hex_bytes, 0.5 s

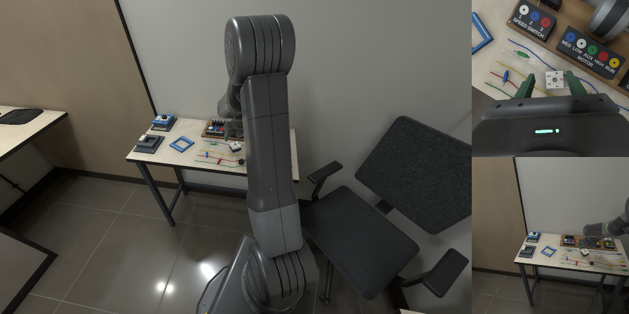R -13 569 702, -20 89 41, 90 0 44, 64. Camera 650, 0 71 70, 100 0 0

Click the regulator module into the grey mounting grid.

78A85686C7E18038236B6
